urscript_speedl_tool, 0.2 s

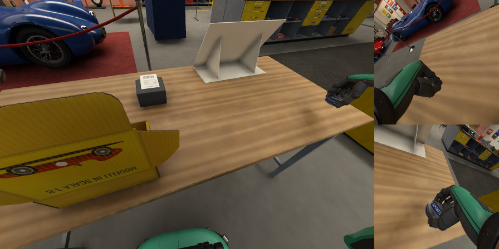R 609 323 431, -14 99 3, 19 0 98, 51, tips 15 13 124, 21 78 125, 4 79 126, -12 72 122, -27 74 109. L -496 322 242, 2 100 2, 77 0 -64, 0, tips 13 -41 124, 22 -49 125, 4 -51 125, -12 -50 122, -28 -53 109. Base. Head -9 35. Camera 1192, 3 76 65, 100 -4 0

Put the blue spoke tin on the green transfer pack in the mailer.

speedl(in_tool([0.159, -0.049, -0.030, 0.07, 0.00, -0.47]), a=5) # right
rq_move(159) # right
set_thumb([0.000, 0.000, 0.000]) # right
set_index([0.000, 0.000, 0.000]) # right
set_middle([0.000, 0.000, 0.000]) # right
set_ring([0.000, 0.000, 0.000]) # right
set_little([0.000, 0.000, 0.000]) # right
speedl(in_tool([0.000, 0.000, 0.000, 0.00, 0.00, 0.00]), a=5) # left
rq_move(255) # left
set_thumb([0.000, 0.000, 0.000]) # left
set_index([0.000, 0.000, 0.000]) # left
set_middle([0.000, 0.000, 0.000]) # left
set_ring([0.000, 0.000, 0.000]) # left
set_little([0.000, 0.000, 0.000]) # left
set_base([0.000, 0.000, 0.00])
set_head([0.00, 0.00])
